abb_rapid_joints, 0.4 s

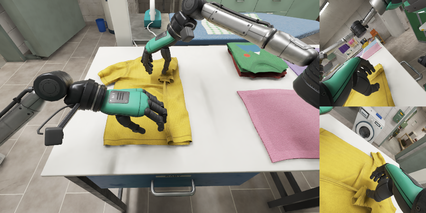R joints 92 20 -80 63 107 -67 -45, 592 9 949, -1 -1 -100, 12 99 -1, 33, tips 15 23 125, 21 71 125, 4 71 126, -13 71 122, -27 74 110. L joints 31 48 -30 130 93 -63 -37, 350 23 949, 2 -39 -92, -2 92 -39, 35, tips 15 -22 124, 21 -72 125, 4 -72 125, -13 -73 122, -28 -75 109. Torso joints 235. Base. Head 0 42. Camera 141 0 1282, 65 0 -76, 0 -100 0
T_ROB_R: MoveAbsJ [91.5,19.9,-80.3,62.8,106.6,-67.1,-45.3], vmax, fine, tool0;
T_ROB_R: g_MoveTo 32.5;
T_ROB_R: Set_thumb [14.9,23.1,124.8];
T_ROB_R: Set_index [21.2,70.6,125.5];
T_ROB_R: Set_middle [3.7,70.6,125.6];
T_ROB_R: Set_ring [-12.5,71.4,121.7];
T_ROB_R: Set_little [-27.4,73.6,109.7];
T_ROB_L: MoveAbsJ [31.3,47.8,-30.4,130.0,92.6,-62.8,-36.6], vmax, fine, tool0;
T_ROB_L: g_MoveTo 35.0;
T_ROB_L: Set_thumb [15.0,-22.1,124.4];
T_ROB_L: Set_index [21.0,-71.9,125.1];
T_ROB_L: Set_middle [3.7,-72.2,125.2];
T_ROB_L: Set_ring [-12.9,-72.5,121.7];
T_ROB_L: Set_little [-27.9,-74.6,109.4];
Set_torso [234.9];
Set_base [0.0,0.0,0.0];
Set_head [-0.1,42.0];

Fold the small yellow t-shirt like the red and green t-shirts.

T_ROB_R: MoveAbsJ [95.0,20.0,-79.4,64.4,106.2,-68.6,-39.7], vmax, fine, tool0;
T_ROB_R: g_MoveTo 42.4;
T_ROB_R: Set_thumb [14.9,17.4,124.8];
T_ROB_R: Set_index [21.2,75.4,125.5];
T_ROB_R: Set_middle [3.7,75.4,125.6];
T_ROB_R: Set_ring [-12.5,76.2,121.7];
T_ROB_R: Set_little [-27.4,78.2,109.4];
T_ROB_L: MoveAbsJ [35.9,51.0,-26.4,132.7,94.8,-66.6,-28.7], vmax, fine, tool0;
T_ROB_L: g_MoveTo 42.5;
T_ROB_L: Set_thumb [15.0,-18.9,124.4];
T_ROB_L: Set_index [21.0,-75.7,125.1];
T_ROB_L: Set_middle [3.7,-75.9,125.2];
T_ROB_L: Set_ring [-12.9,-76.2,121.7];
T_ROB_L: Set_little [-27.9,-78.2,109.4];
Set_base [0.0,0.1,0.0];
